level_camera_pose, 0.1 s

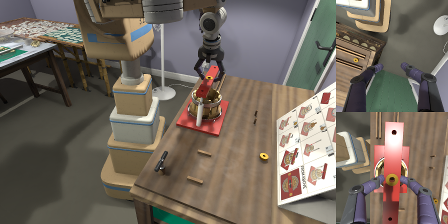R 165 379 717, 10 97 21, 92 -1 -39, 31, tips 0 -24 145, 0 24 146. L 205 344 1286, -1 100 0, -4 0 100, 40, tips 0 29 146, 0 -28 147. Base. Camera 1394, 0 61 79, 100 0 0
R541595429510597521592499461031t500500500i500500500 L551586571499600500496500600040t500500500i500500500 B500500500

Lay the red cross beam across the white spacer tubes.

R541595429510597521592499461016t500530486i500457476 L551586572
